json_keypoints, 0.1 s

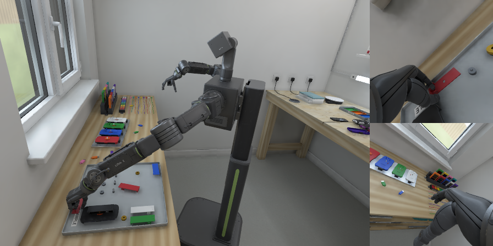R 481 -266 1083, 0 -1 -100, 100 0 0, 81, tips 13 -11 103, 20 90 104, 5 89 105, -8 34 55, -18 33 50. L 454 656 820, 0 0 -100, -88 -47 0, 6, tips 13 -26 105, 13 -52 105, 5 -37 62, -8 -34 55, -18 -33 50. Base. Camera -121 1140 1525, 28 -86 -42, -93 -35 8
{"right": {"points": [480.9, -264.7, 1203.1, 430.5, -265.7, 1083.2, 531.1, -265.3, 1083.1], "thumb": [12.7, -10.7, 103.2], "index": [20.0, 89.6, 103.9], "middle": [5.1, 89.1, 105.0], "ring": [-8.0, 34.2, 55.2], "little": [-18.0, 32.9, 50.2]}, "left": {"points": [453.8, 656.1, 939.9, 442.2, 650.2, 819.9, 464.9, 662.3, 819.9], "thumb": [12.8, -26.1, 104.8], "index": [13.2, -52.0, 105.4], "middle": [4.9, -36.7, 62.3], "ring": [-8.3, -33.6, 55.4], "little": [-18.2, -32.8, 50.0]}, "base": [0.0, 0.0, 0.000]}

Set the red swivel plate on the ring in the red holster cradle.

{"right": {"points": [481.0, -264.9, 1203.0, 430.8, -266.0, 1083.1, 530.9, -265.6, 1083.0], "thumb": [12.7, -10.8, 103.3], "middle": [5.0, 89.3, 104.9], "ring": [-8.0, 34.4, 54.5], "little": [-17.9, 32.9, 49.6]}, "left": {"points": [453.6, 656.2, 939.7, 444.2, 651.5, 819.7, 462.5, 661.3, 819.7], "thumb": [12.8, -31.1, 104.8], "index": [13.2, -48.0, 105.4], "middle": [4.9, -36.6, 63.0], "ring": [-8.4, -33.8, 56.1], "little": [-18.0, -32.9, 50.4]}}
